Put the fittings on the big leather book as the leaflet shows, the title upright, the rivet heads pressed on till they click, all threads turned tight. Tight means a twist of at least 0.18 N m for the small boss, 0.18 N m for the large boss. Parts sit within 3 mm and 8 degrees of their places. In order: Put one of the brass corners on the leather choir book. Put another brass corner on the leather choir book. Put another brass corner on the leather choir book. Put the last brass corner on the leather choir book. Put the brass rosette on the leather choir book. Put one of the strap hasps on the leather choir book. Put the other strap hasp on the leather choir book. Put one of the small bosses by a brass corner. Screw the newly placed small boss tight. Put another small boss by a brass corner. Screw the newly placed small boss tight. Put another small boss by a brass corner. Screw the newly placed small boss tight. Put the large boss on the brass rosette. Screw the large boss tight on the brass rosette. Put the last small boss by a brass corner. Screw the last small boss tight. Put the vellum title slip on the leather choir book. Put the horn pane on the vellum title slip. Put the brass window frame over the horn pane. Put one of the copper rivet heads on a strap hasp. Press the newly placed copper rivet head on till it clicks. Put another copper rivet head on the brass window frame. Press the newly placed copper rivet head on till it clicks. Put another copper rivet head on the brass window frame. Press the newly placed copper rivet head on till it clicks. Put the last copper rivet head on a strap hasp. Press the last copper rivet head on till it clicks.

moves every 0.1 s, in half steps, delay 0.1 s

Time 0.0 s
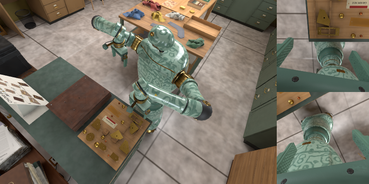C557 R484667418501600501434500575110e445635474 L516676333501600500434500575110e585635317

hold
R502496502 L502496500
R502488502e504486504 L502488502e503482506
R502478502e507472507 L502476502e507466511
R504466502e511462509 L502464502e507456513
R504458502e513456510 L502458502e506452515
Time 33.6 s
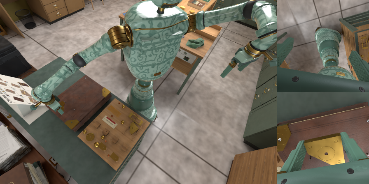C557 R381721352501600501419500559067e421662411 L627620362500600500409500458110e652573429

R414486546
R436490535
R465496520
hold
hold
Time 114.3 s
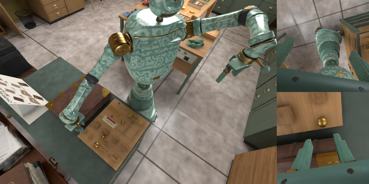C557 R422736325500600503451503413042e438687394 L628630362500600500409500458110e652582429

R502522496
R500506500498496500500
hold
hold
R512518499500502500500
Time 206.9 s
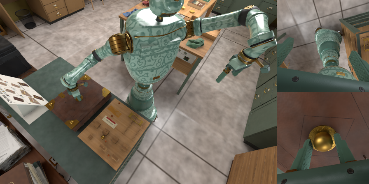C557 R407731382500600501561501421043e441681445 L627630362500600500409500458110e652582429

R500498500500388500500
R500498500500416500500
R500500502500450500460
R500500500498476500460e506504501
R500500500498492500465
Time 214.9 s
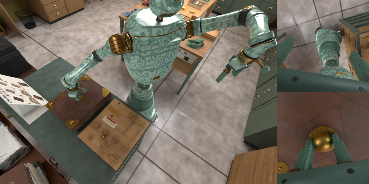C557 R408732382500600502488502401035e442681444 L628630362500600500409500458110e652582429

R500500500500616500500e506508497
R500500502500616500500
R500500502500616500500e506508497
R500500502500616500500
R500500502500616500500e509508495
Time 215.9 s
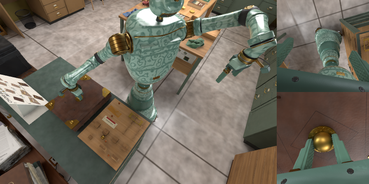C557 R407732382500600501425499566035e445684443 L628630362500600500409500458110e652582429

R500500500500616500500e509508495
R500500500500616500500
R500500500500616500500e509510495
R500500500500616500500
R500500500500610500500e509508495
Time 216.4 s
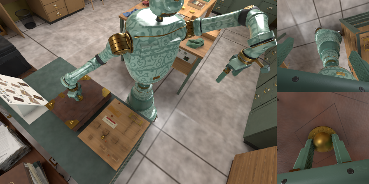C557 R407732382500600501523499597035e446686441 L627630362500600500409500458110e652582429

R500500500500584500500
R500500500500552500500
R500500500500524500500
hold
hold
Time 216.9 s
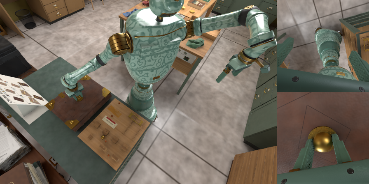C557 R407732382500600501571499571035e447687440 L628630362500600500409500458110e652582429

R500500500500500500510
R500500500500500500507
hold
hold
R500500500500492500500
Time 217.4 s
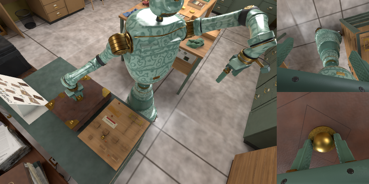C557 R407732382500600501571499570042e447687440 L627630362500600500409500458110e652582429

R500498500500452500500e500502500
R500498502500408500500
R500500500500388500500e495494505
R500500500500384500500
R500500500500384500500e493494505
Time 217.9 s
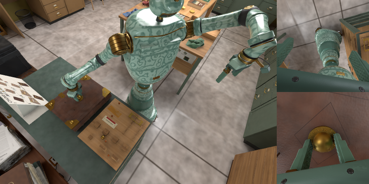C557 R407732382500600501511499599042e447687441 L628630362500600500409500458110e652582429

R500500500500384500500
R500498500500384500500e496494504
R500498502500382500500
R500500502500384500500e496496504
R500500500500384500500
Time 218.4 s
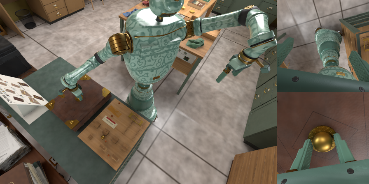C557 R407732382500600501417499556042e445685443 L628630362500600500409500458110e652582429

R500500500500384500500e496496502
R500500500500384500500
R500500500500384500500e496494504
R500498502500384500500
R500498502500384500500e498496504
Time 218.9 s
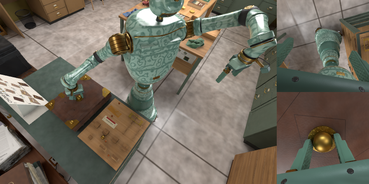C557 R407732382500600501412501453042e443683443 L627630362500600500409500458110e652582429

R500500500500384500500
R500500500500384502500e498496502
R500500500500384502500
R500500500500384500500e498496504
R500498500500384500500
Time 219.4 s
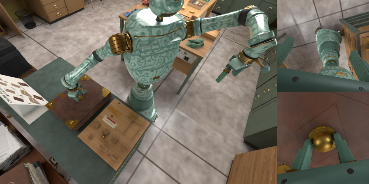C557 R407732382499600502501502400042e442681445 L628630362500600500409500458110e652582429

R500498500500384500500e498496504
R500500500500384500500
R500500500500384500500e498498504
R500500502500388500500
R500500500500416498500e500498502
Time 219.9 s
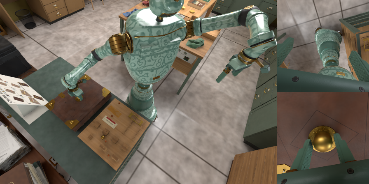C557 R407732382499600502589502454042e441680445 L627630362500600500409500458110e652582429

R500498500500450498460
R500498500500476500460
R500500500500492500461
hold
R500500500500510500500
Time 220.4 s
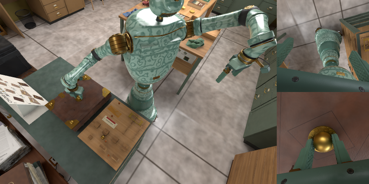C557 R407732382500600502599501486035e440679445 L628630362500600500409500458110e652582429

R500500500500550500500
R500500500500592500500e506508499
R500500500500612500500
R500500500500616500500e508510497
R500500500500616502500
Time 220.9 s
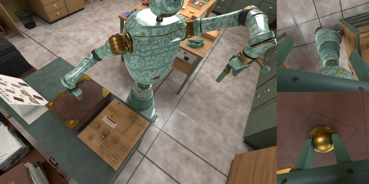C557 R407732382500600502568501427035e440680445 L627630362500600500409500458110e652582429

R500500500500616502500e508508497
R500500500500616500500
R500500500500616500500e507508495
R500500500500616500500
R500500500500616500500e507508495
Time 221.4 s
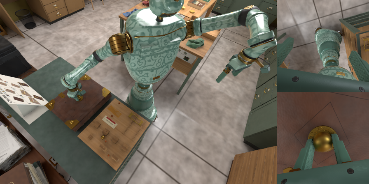C557 R407732382500600502467501405035e442682444 L627630362500600500409500458110e652582429

R500500500500616500500
R500500500500616500500e506508497
R500500500500616500500
R500500500500616500500e509508495
R500500500498616500500
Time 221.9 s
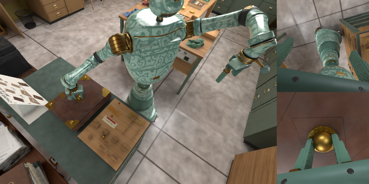C557 R407732382500600502401500485035e443683443 L627630362500600500409500458110e652582429

R500500500498618500500e508508497
R500500500500618500500e509510495
R500500500500614500500
R500500500500600500500e507506495
R500500500500584500500
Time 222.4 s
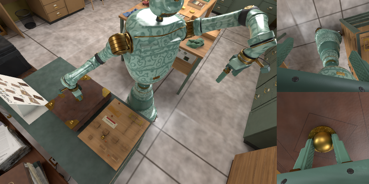C557 R408732382500600501439499579035e445685442 L627630362500600500409500458110e652582429

R500500500500578500500
R500500500500578500500e506508497
R500500500500578500500
R500500500500578500500
R500500500500580500500e507506495
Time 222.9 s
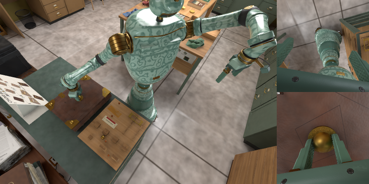C557 R408732382500600501507499600036e447687441 L628630362500600500409500458110e652582429

R500500500498580500500
R500500500498578500500e509508495
R500500500500572500500
R500500500500548500500
hold
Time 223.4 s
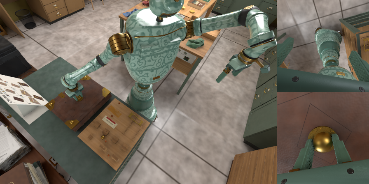C557 R408732382500600501568499574035e448688440 L628630362500600500409500458110e652582429

hold
hold
R500500500500502500510
hold
hold
hold
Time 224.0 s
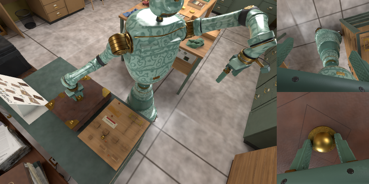C557 R408732382500600501571499571045e448688440 L627630362500600500409500458110e652582429

R500484502500492500500
R500456502500474500500e477478511
R505426495500456500500e456460515
R512404483500440500500e434440514
R531414461500428500497e430442498
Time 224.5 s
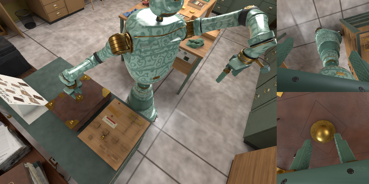C557 R408721381499600501552500585045e443683442 L627630362500600500409500458110e652582429

R554448434500424498500e441466467
R570486416502424498500e452484444
R573516410500426500500e472504430
R573536412500426498500e495528423
R570546414500424498500e516546417
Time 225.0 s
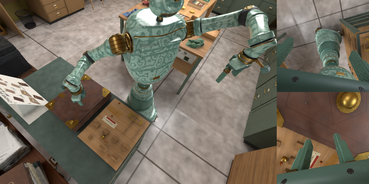C557 R424714362499600501486499599042e429676433 L628630362500600500409500458110e652582429

R570548414498424500500e530550415
R570550414498426500500e540550416
R570550414498426500500e548546417
R570550414498424500500e552538417
R570548416498424500500e552530419
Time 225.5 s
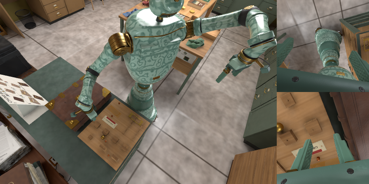C557 R443728339500600502425499567042e437688410 L627630362500600500409500458110e652582429

R570548416498426500500e549522421
R563544423498434500500e542512430
R551536440498446500500e533504445
R533522462498464500500e520502466
R516508482
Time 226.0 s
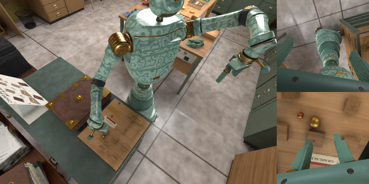C557 R458740320500600502401499514042e448692391 L628630362500600500409500458110e652582429

hold
hold
hold
R498518486
R497534473
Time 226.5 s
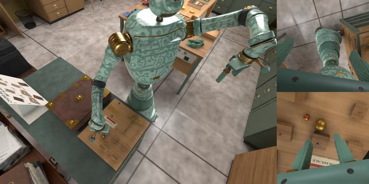C557 R459741318500600501401499510042e449692389 L628630362500600500409500458110e652582429

R497538475
R498536486498498500500
R499530494
R500526500498500500460
R500514500500500500460
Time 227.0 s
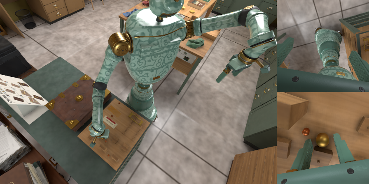C557 R459750314500600501400500510042e452692385 L627630362500600500409500458110e652582429

R500504500500500500468
R500502500
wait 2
R500498500 L500494500
R500486500e494480499 L500482500e498482502
R500468500e486458498 L498468502e498466502
